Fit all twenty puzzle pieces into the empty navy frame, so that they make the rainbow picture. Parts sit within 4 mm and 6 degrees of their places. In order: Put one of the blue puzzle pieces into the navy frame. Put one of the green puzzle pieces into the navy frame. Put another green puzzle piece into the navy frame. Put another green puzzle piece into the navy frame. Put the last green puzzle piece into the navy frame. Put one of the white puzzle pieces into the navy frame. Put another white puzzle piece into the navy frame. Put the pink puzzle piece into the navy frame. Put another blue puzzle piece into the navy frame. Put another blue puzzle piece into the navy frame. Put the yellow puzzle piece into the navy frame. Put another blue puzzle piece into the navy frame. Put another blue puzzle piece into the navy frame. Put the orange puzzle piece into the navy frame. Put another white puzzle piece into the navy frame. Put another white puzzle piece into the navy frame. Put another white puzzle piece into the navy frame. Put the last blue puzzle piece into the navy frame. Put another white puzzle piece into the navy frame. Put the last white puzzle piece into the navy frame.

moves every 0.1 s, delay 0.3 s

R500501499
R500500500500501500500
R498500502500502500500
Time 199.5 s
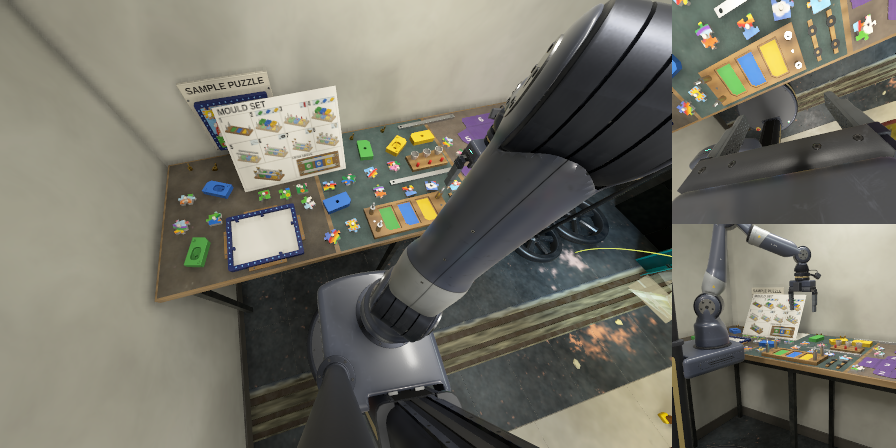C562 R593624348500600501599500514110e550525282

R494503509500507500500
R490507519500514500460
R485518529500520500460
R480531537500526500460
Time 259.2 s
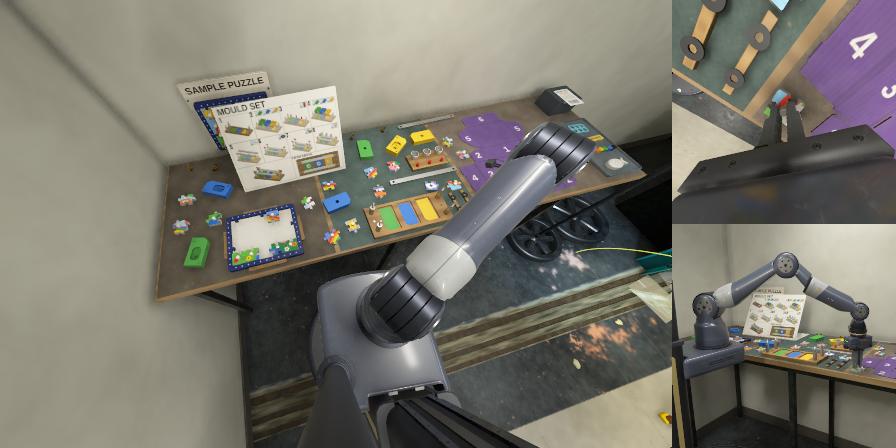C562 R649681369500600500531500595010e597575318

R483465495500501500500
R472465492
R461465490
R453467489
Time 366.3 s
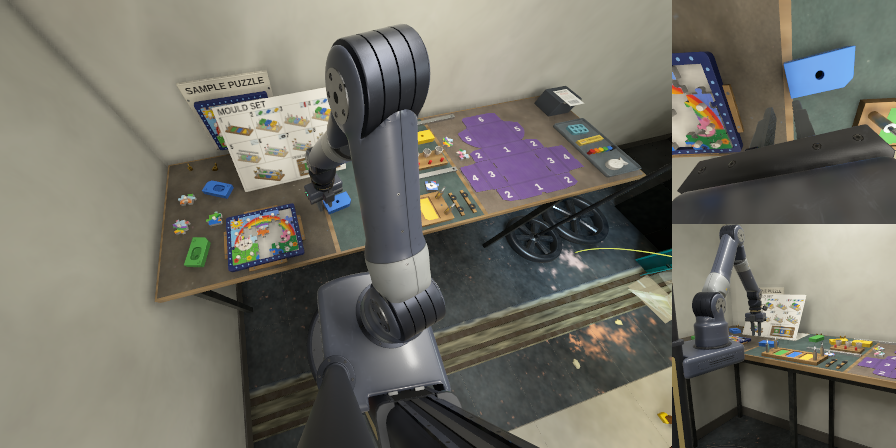C562 R495669355499600500589501546026e514538309

R551501514501509499500
R551500514500509499500
R551500514500508500500
R551501514500508500500
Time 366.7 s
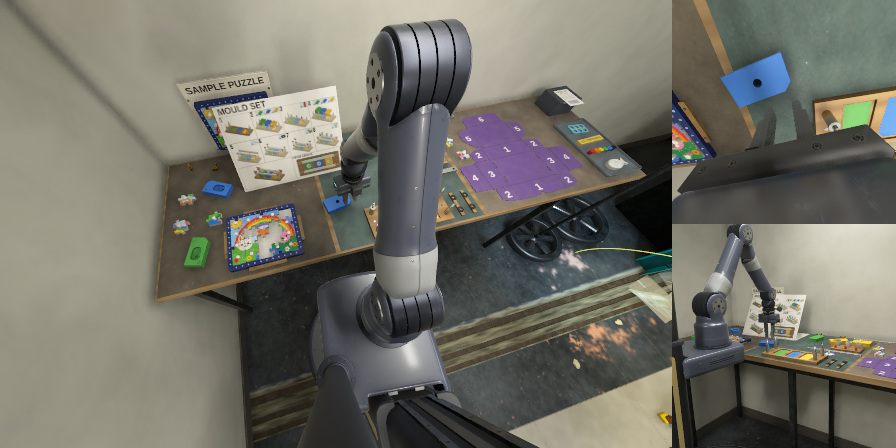C562 R517669362499600500594500535026e525538312

R551501514500508499500
R551500515500508499500
R551500515500509499500
R550500514501509500500
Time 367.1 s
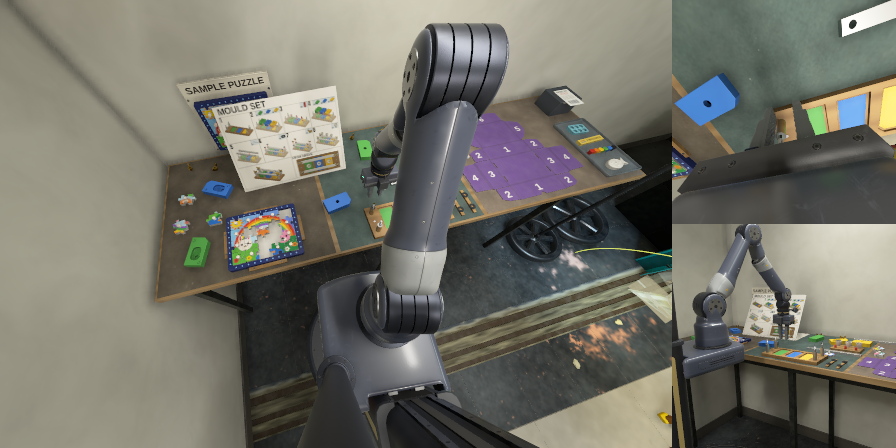C562 R539669368499600500597501522026e537539315

R550501513501508500500
R551501514500508499500
R551502514500508499500
R549504514500508500500
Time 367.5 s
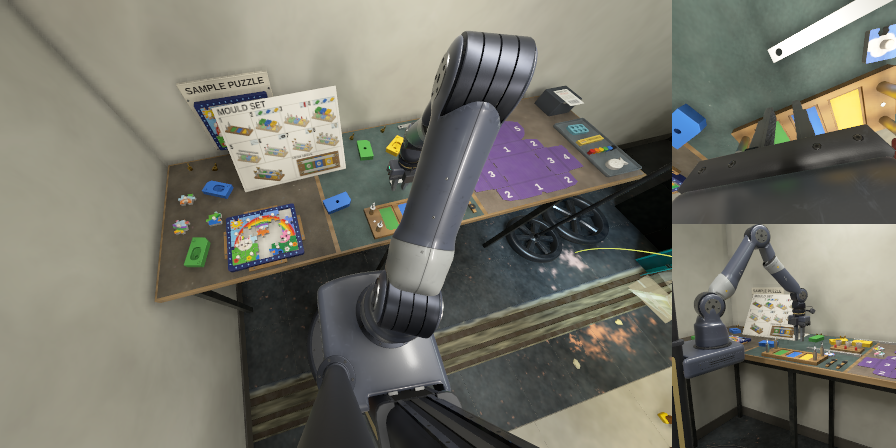C562 R562668375499600500600501509026e548543318

R547506513500508500500
R540507511500507499500
R530507508501505499500
R518505504501503499500
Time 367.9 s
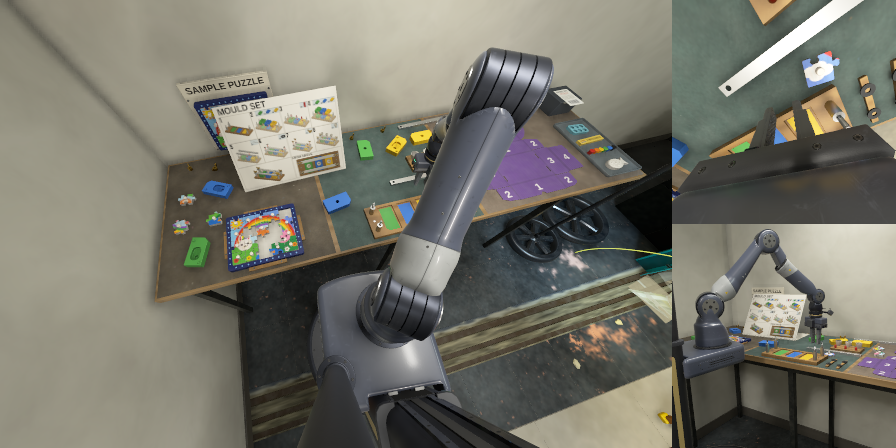C562 R584670382499600500600501497026e560549322

R509502502
R502501500500501500500
hold
hold
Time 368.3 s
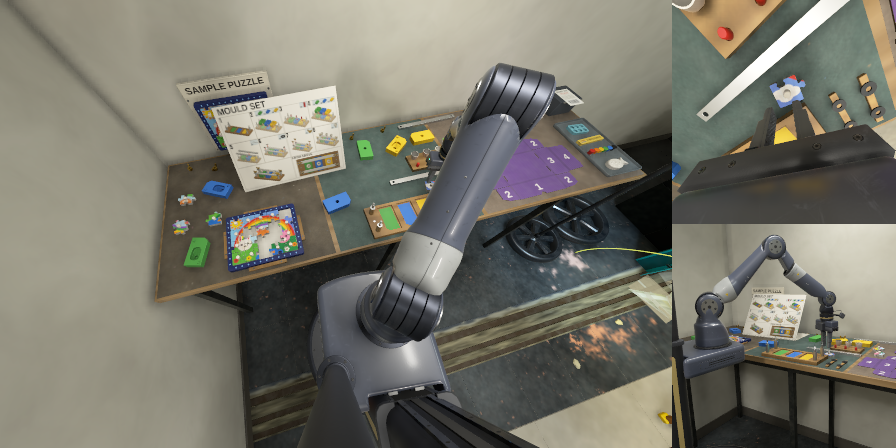C562 R595672385500600500600500491026e567555325

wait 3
R499500498
hold
R499500499
hold
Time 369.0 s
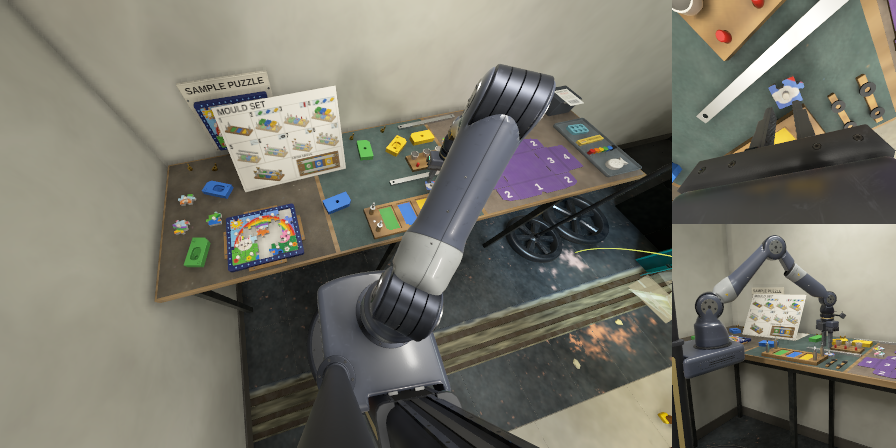C562 R596672385500600500599500490026e567556325

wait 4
R502501500
R504501502
R504503503
R504507503
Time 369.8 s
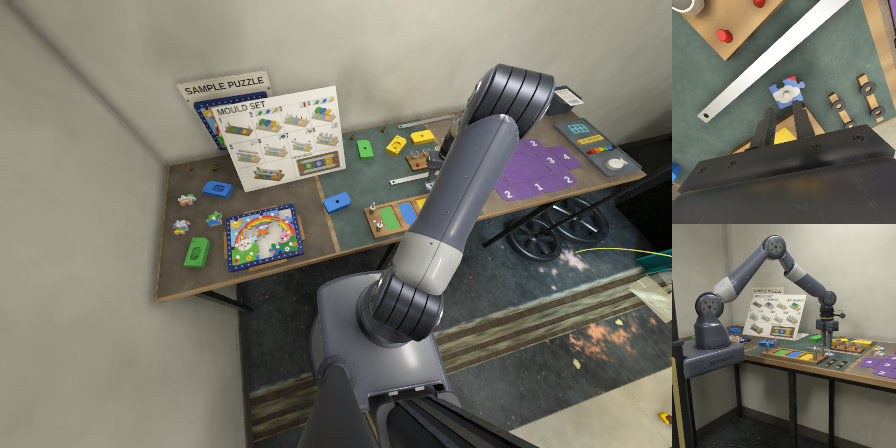C562 R596672385500600500599500490026e567555325

R503515502
R501520500
R499516498
R499510498
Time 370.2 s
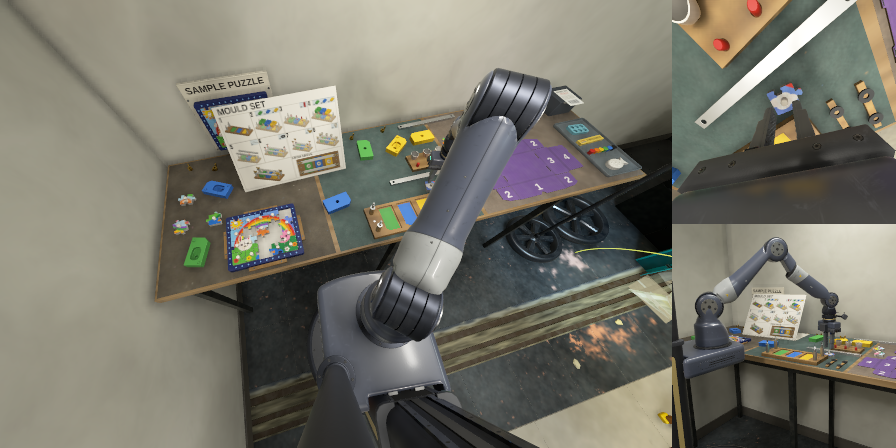C562 R597674387500600500599500490026e568558327

hold
R500502499
R500500499500500500480
hold
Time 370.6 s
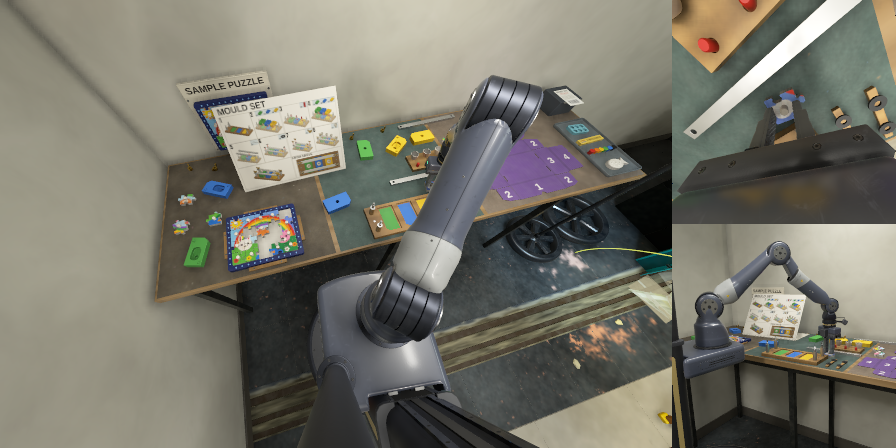C562 R597680387500600500599500490026e570561329

hold
hold
hold
hold
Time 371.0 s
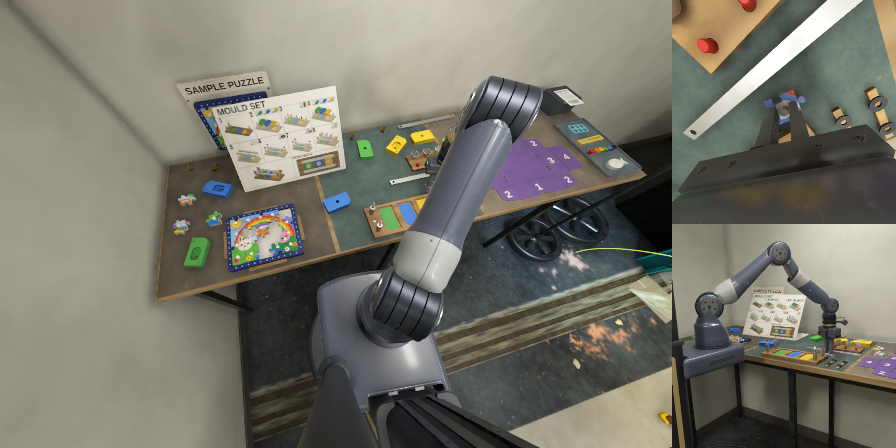C562 R597680387500600500599500490012e570562329

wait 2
R500495498
R500487498
R500474499
R499462499
R497456498500498500500
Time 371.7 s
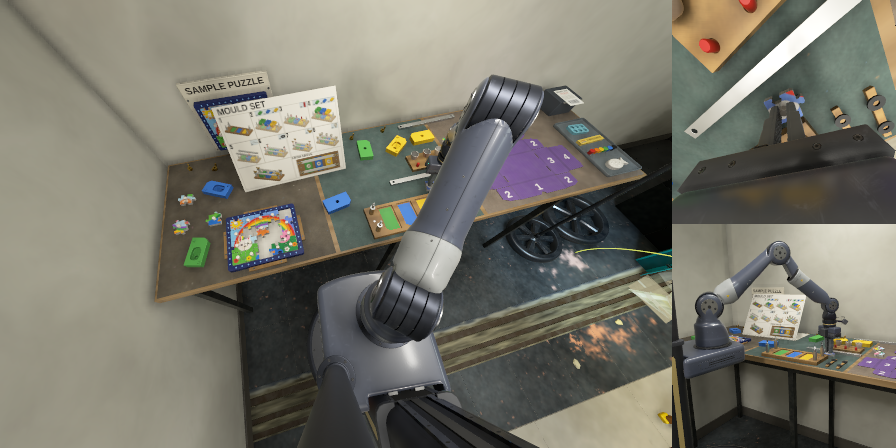C562 R597679387500600500599500490010e570561329

R494456496500495500500
R484456494500489500500
R473458492500482500500
R461470490500474500500
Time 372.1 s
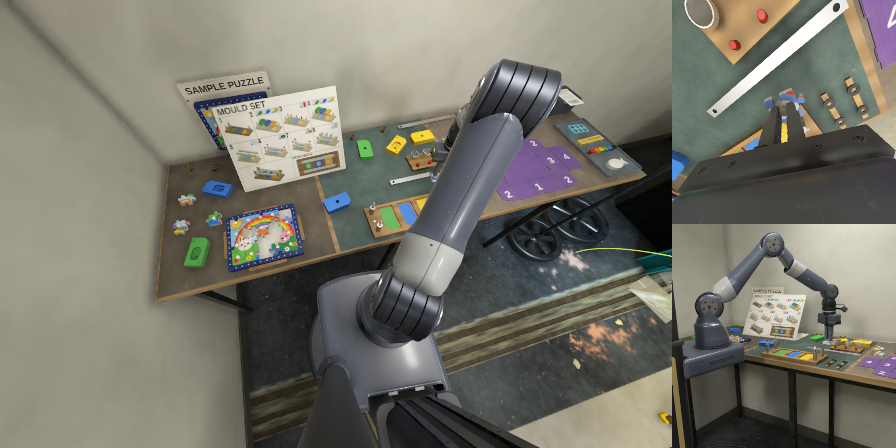C562 R597662387500600500600500492010e567553323

R453483488500469501500
R449493487499466501500
R448498486499464500500
R447501486500464500500
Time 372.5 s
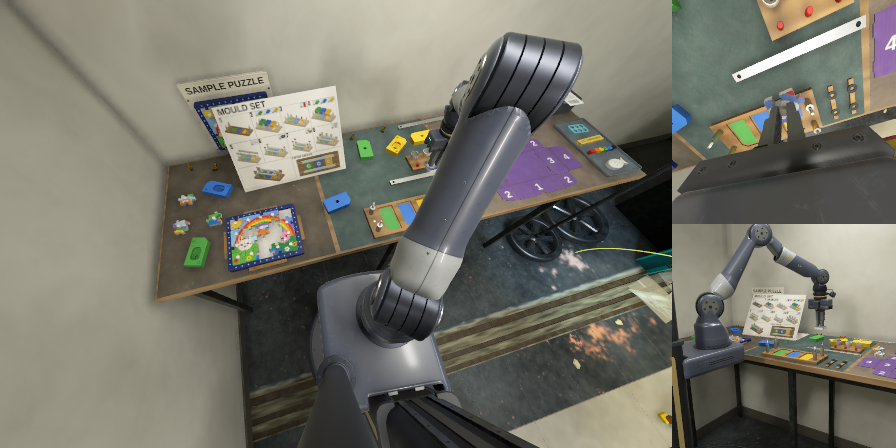C562 R583646384500600500597500524010e558542314

R448501486500465501500
R448500486500465501500
R447500486500464501500
R448500486500464501500
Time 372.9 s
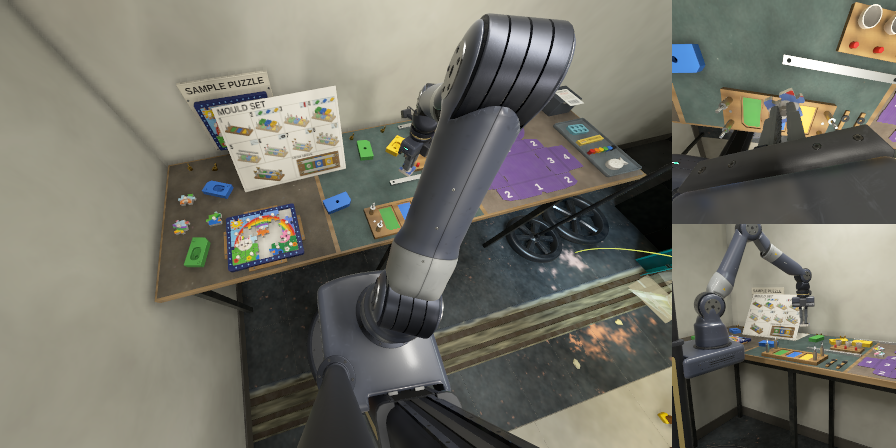C562 R560645378501600500571500571010e547535308

R448501487500464501500
R448501487499464500500
R448500487499464500500
R448500486500464501500
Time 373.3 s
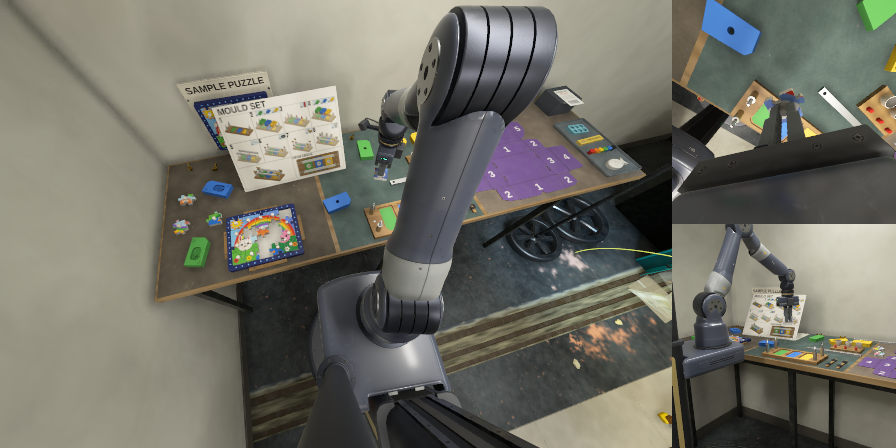C562 R537645373500600500523500597010e537532303

R448500486500465501500
R449501487500465501500
R448501487500464501500
R448500487500464501500
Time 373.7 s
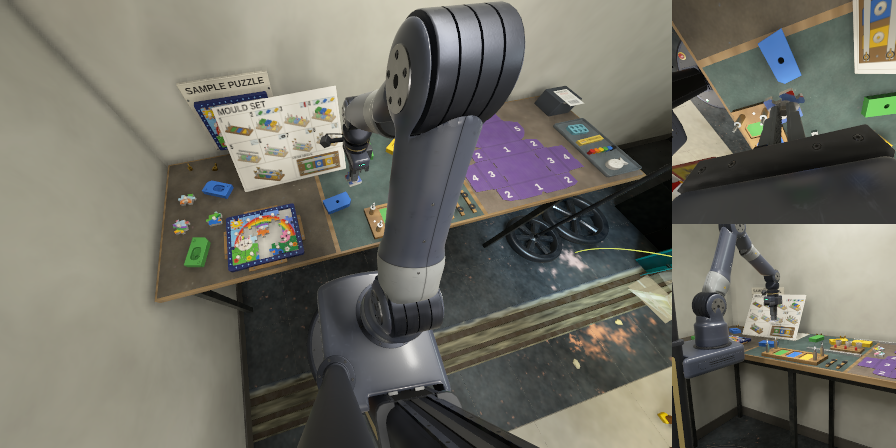C562 R513645367501600500469500595010e529531300

R447500487500464501500
R448500487499465500500
R448501487499465500500
R450505487500466501500
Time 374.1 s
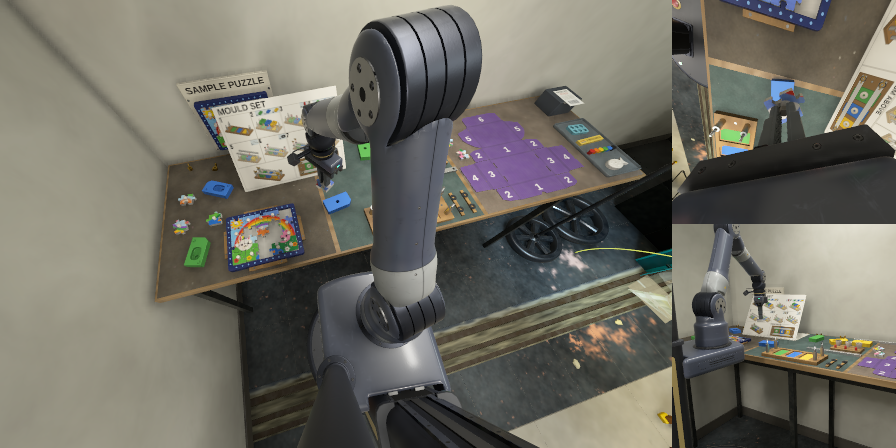C562 R490645362500600500424500564010e520531299

R452512487500466501500
R460527489500472501500
R469541492500479501500
R481548495500487501500
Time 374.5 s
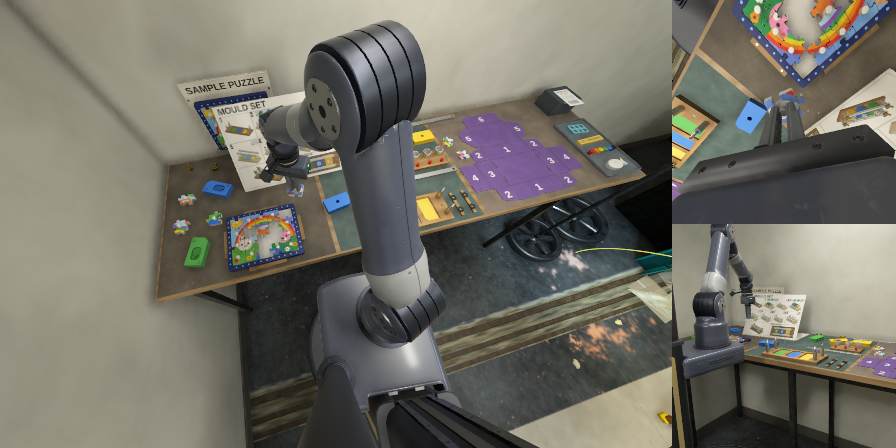C562 R467647357501600500401501516010e509534299

R492547497500494501500
R499532499500498501500
R501516499
R502506499
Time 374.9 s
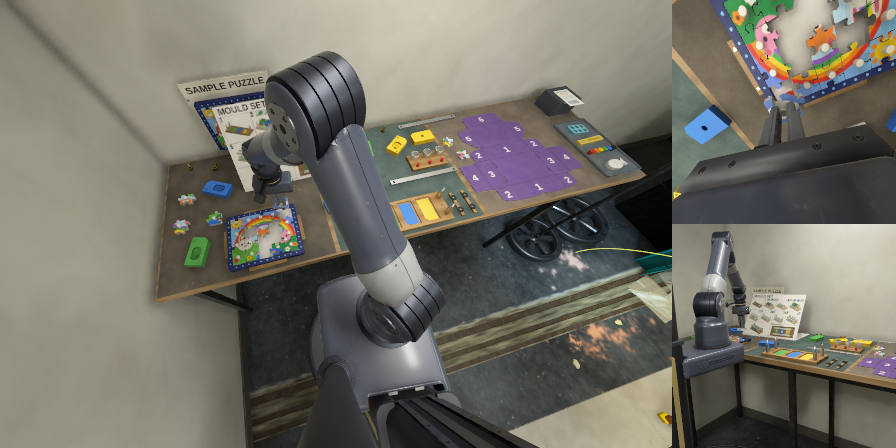C562 R454665354500600500401500487010e497543305

hold
hold
hold
hold
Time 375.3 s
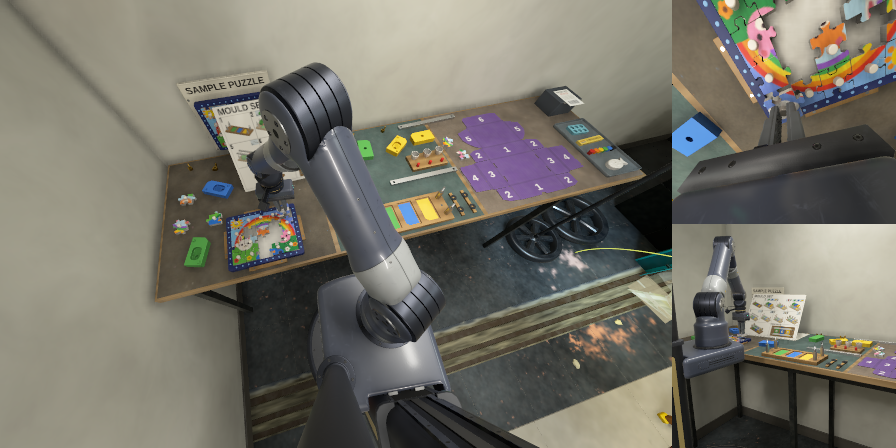C562 R454671354500600500401500486010e493548309

hold
R502500499
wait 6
R501502499
R502504499
R502508500
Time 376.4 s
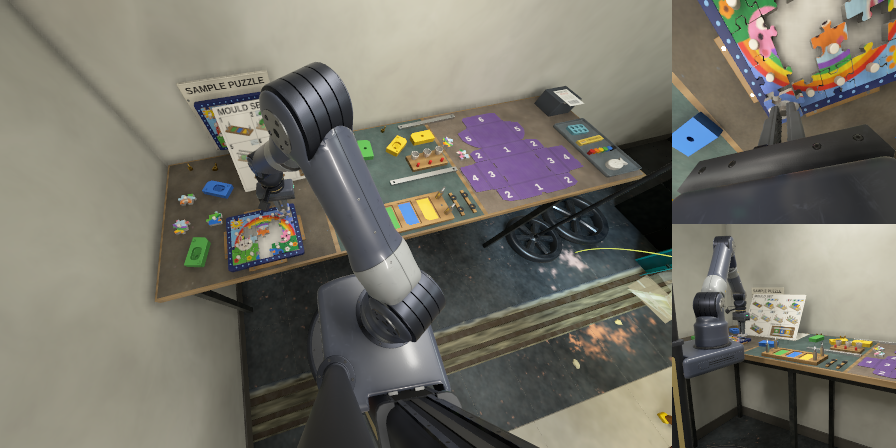C562 R455671354500600500401500487010e493548309

R501510500
R501511499
R501509498
R501507499
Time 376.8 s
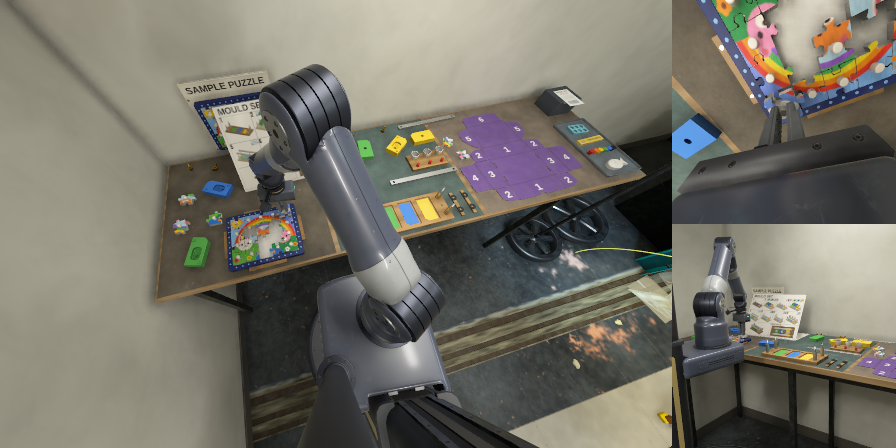C562 R455674354500600500401500487010e493549310

R501506499
R501505499
hold
R501501499
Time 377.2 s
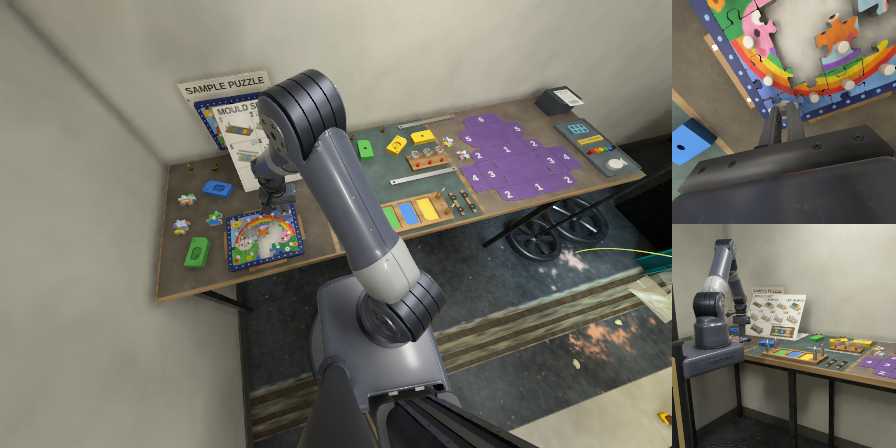C562 R455677354500600500401500487010e491551311

hold
hold
R501501499500500500516
hold
hold
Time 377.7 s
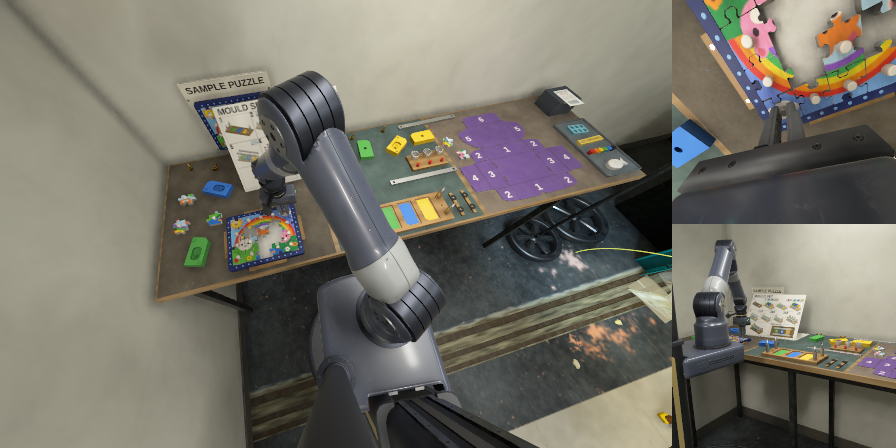C562 R455678354500600500401500487010e491552312

hold
hold
hold
R501495499
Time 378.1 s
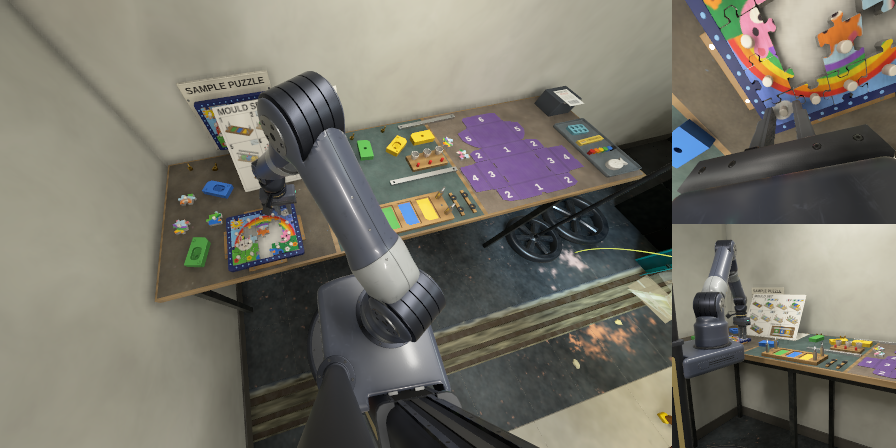C562 R455678354500600500401500487026e491552312

R501489499
R503479499500501500500
R507473500
R515477504500502500500
R524486508500504500500
R535494513500505500500
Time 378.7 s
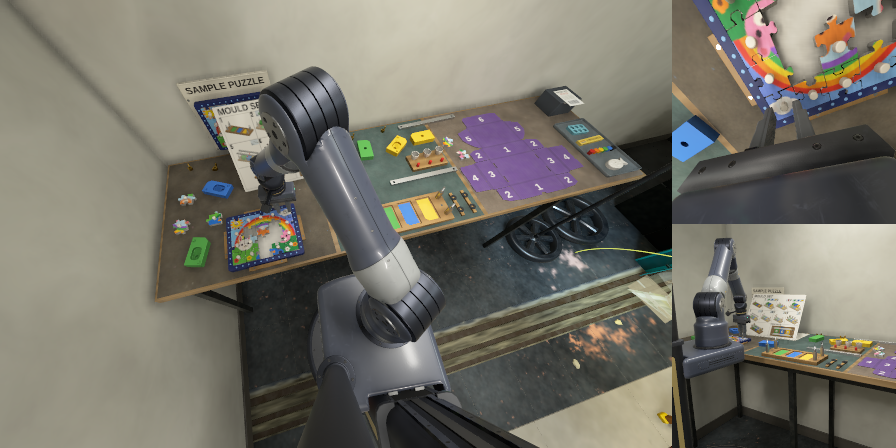C562 R455673354500600500401500487026e493549310

R542498515500506500500
R545500517500507500500
R547501517500507499500
R547501517500507499500
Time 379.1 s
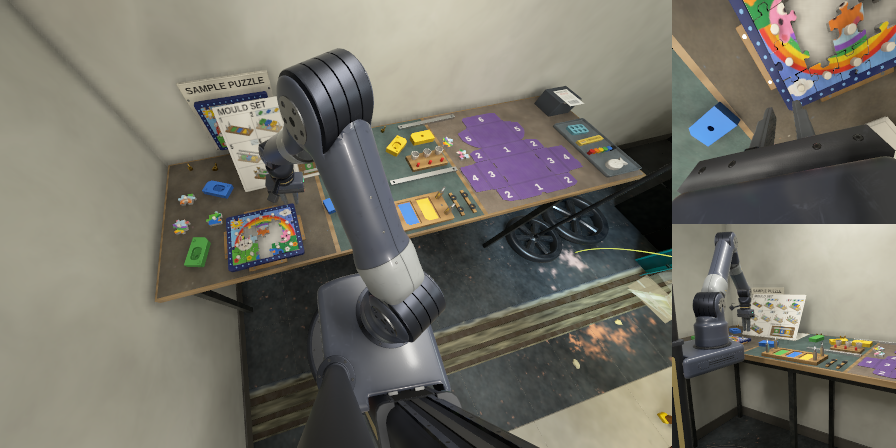C562 R465666358500600500400500492026e501544309

R547500517501507500500
R547500517501507500500
R547500517500507500500
R546500517500506500500
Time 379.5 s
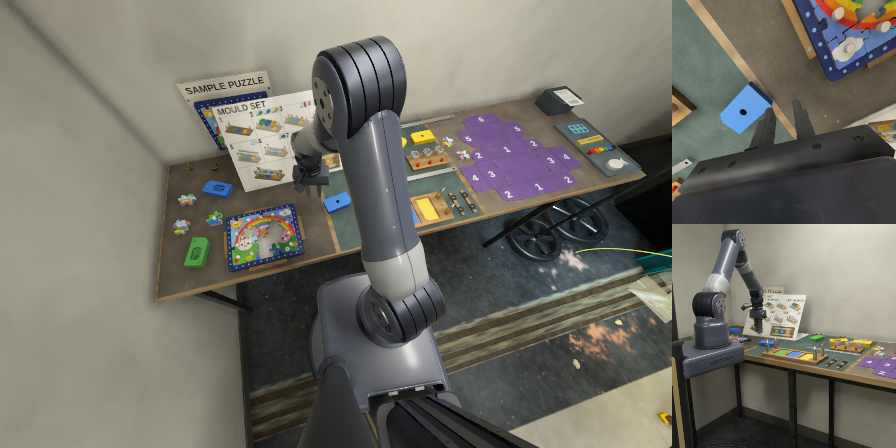C562 R485666366500600499400500503026e511542313

R543500516500506499500
R536500513500506499500
R528501509500504500500
R518501505501502500500
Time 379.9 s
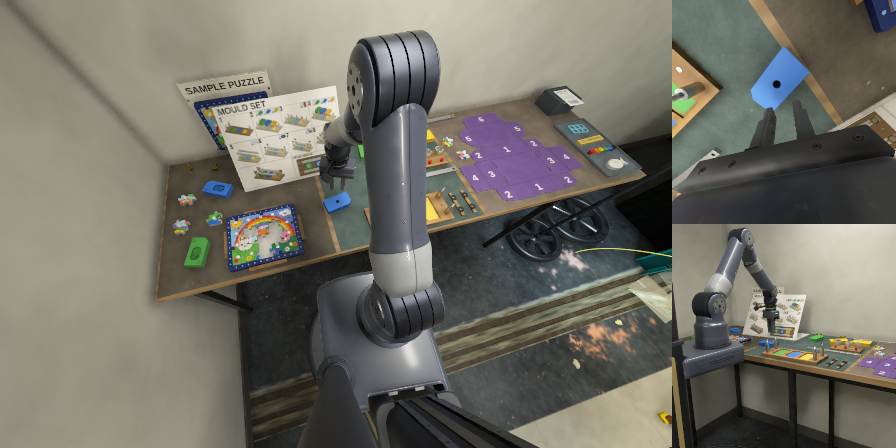C562 R505666374499600500401499513026e521542317

R509501502
R503500500500501499500
hold
R500500499500500500500
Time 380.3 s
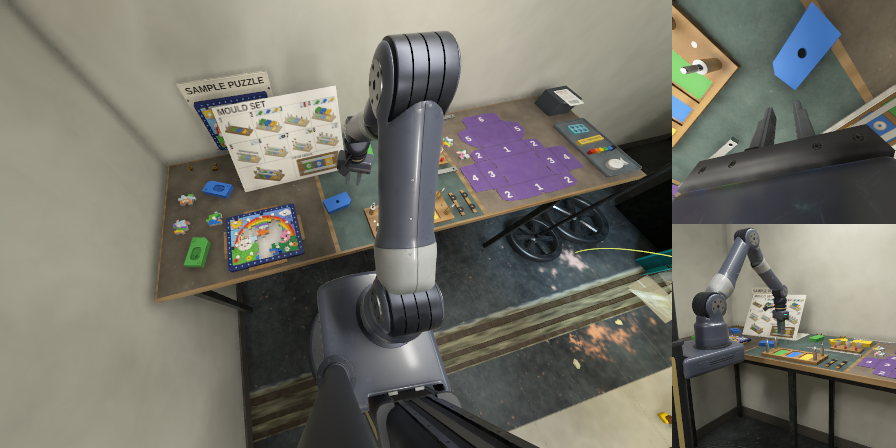C562 R518666379499600500402500519026e527543319

hold
hold
hold
hold
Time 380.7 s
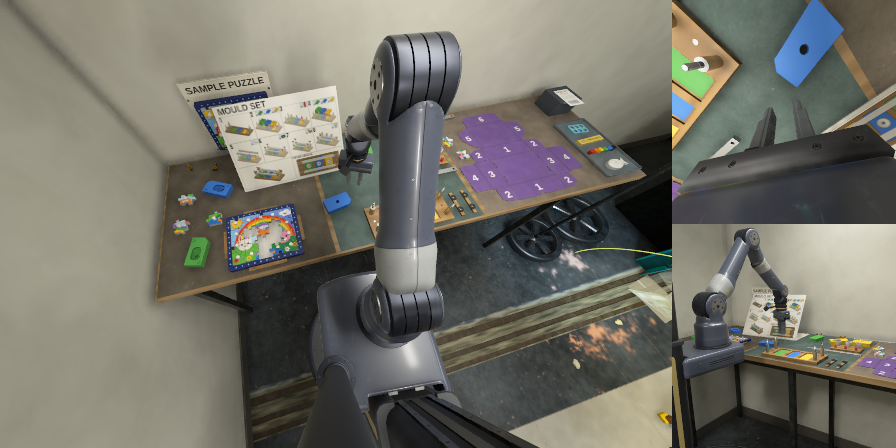C562 R519666379500600500402500520026e527543319

R500501498
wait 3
B500496501
B499485503
B497470506
B496457509
B496448511
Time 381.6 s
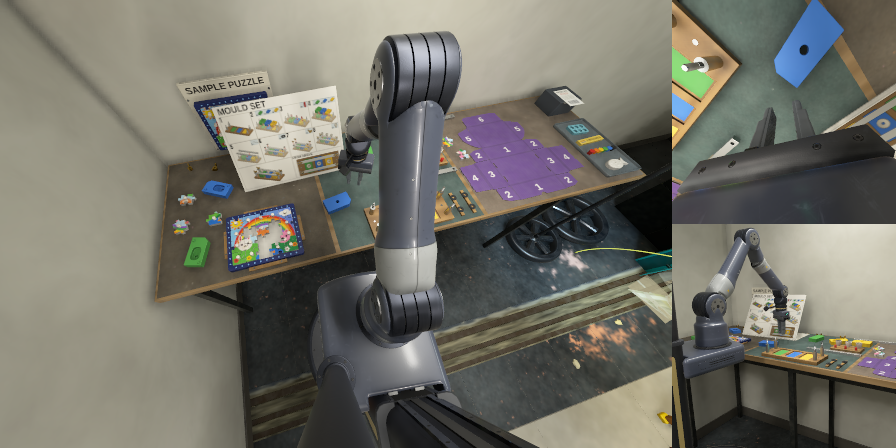C562 R519666379500600500402500520026e528543320

R501501499 B496445512
B495448511
B496456509
B497469507
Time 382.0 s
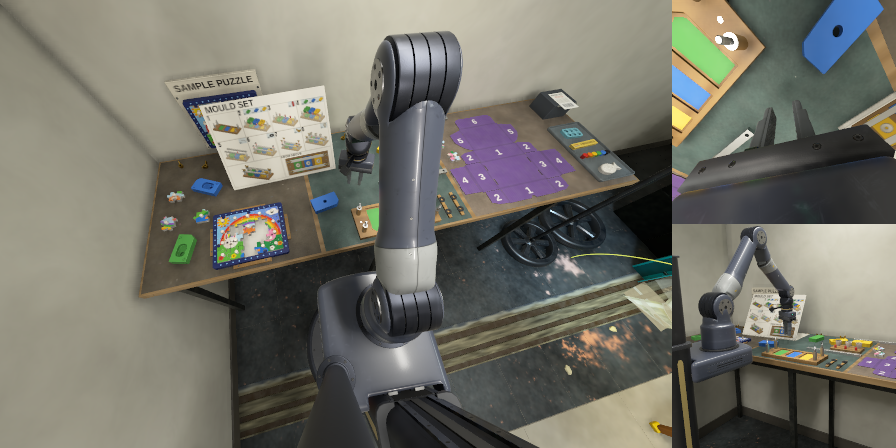C562 R519666379500600500402500520026e528543320

B499484504
B501492502
B503485503
B505469506
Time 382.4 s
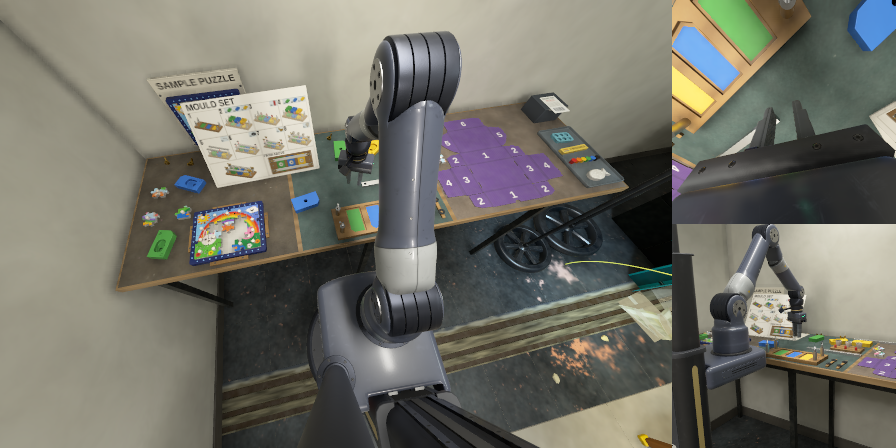C562 R518666379500600500402500520026e526543319

B507455509
B508447510
B508445511
B508449510
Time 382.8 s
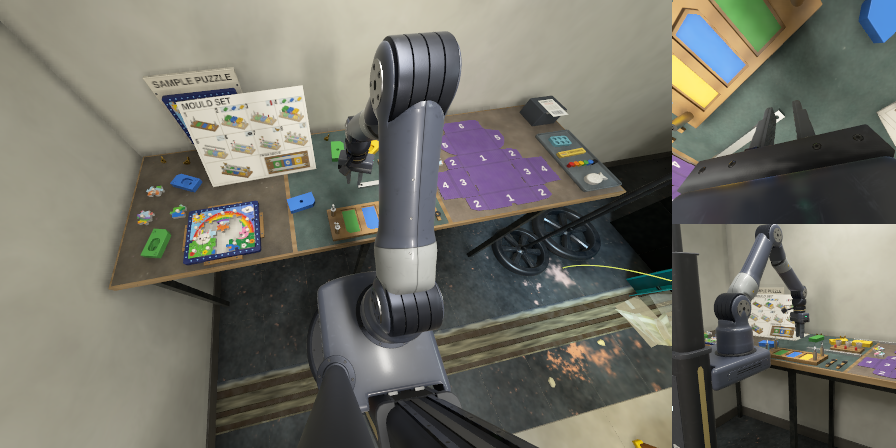C562 R519666379500600500402501520026e529543320

B507457509
B505470506
B502485503
hold
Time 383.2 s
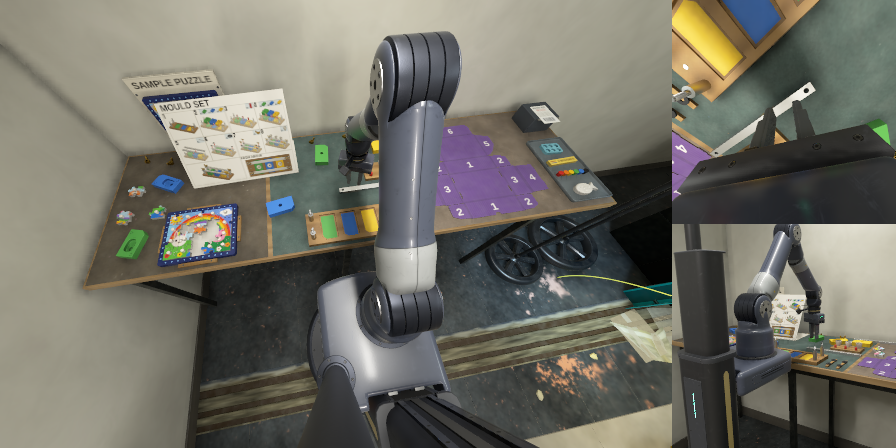C562 R518666379500600500402500520026e527543320

hold
hold
hold
R503501499
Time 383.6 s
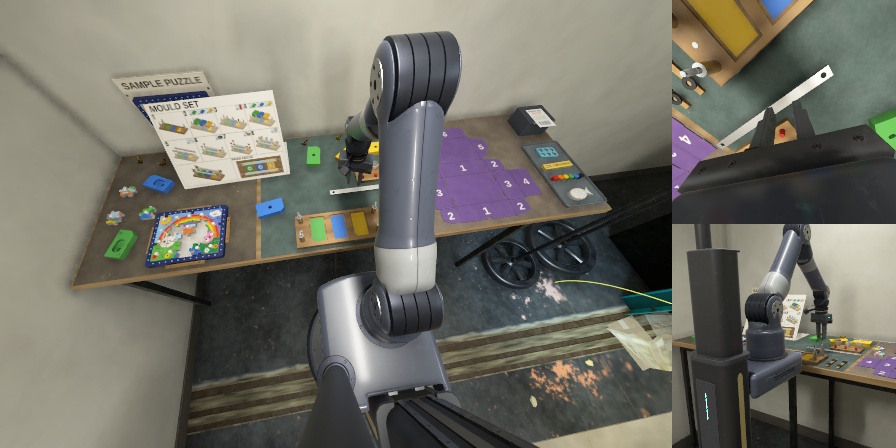C562 R518666379500600500402500520026e527543319

R506500501500501500500
R515500504500504500500
R524501508500506500500
R534501513500508500500
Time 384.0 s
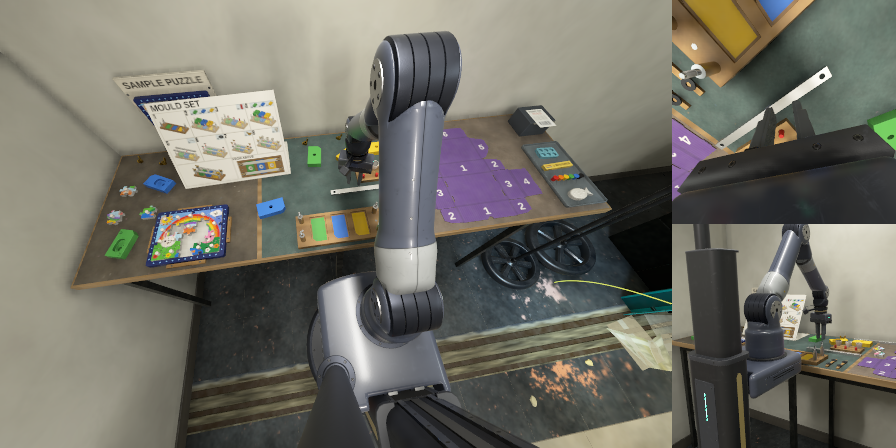C562 R519666379500600500402500520026e527543320

R542500516501509500500
R546500517501510500500
R547500517500511500500
R547500518500511500500
